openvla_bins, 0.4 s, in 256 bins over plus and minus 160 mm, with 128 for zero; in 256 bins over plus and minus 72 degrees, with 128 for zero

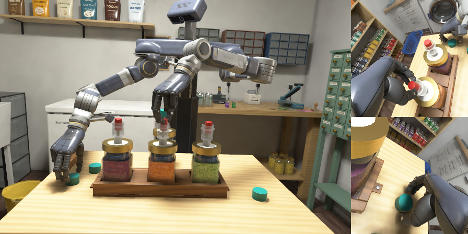R -326 177 750, -5 98 19, -21 18 -96, 55, tips 15 11 125, 24 81 125, 7 81 126, -10 40 66, -21 39 60. L -35 5 708, -7 98 19, 67 -9 74, 15, tips 15 -28 124, 25 -58 126, 6 -58 126, -10 -42 56, -22 -42 51. Base. Camera 1187, 5 -98 -19

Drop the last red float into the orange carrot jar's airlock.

128 136 130 128 128 128 111 128 132 128 128 122 128 128 122 128 128 128 128 128 128 128 129 123 128 128 128 128 103 128 139 128 128 115 128 128 114 128 128 129 130 127 128 129 128 128 128
